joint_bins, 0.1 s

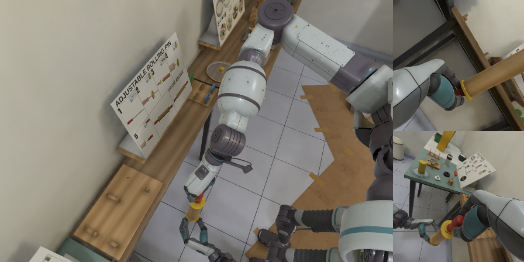R joints 121 25 -112 122 56 -42 50, 524 149 944, 0 0 -100, 43 90 0, 10, tips 21 37 153, 24 79 155, 9 56 79. L joints 8 31 -29 90 39 31 75, 528 159 643, 57 -82 3, -82 -57 2, 18, tips 20 -38 153, 29 -74 155, 6 -78 155. Torso joints 470. Base. Camera 447 449 1804, 19 -52 -83, -91 -42 6

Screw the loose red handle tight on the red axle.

123 124 133 133 115 97 167 0 128 128 128 128 128 128 128 128 128 128 128 128 129 128 128 128 6 128 128 128 128 128 128 128 128 128 127 128 128 128
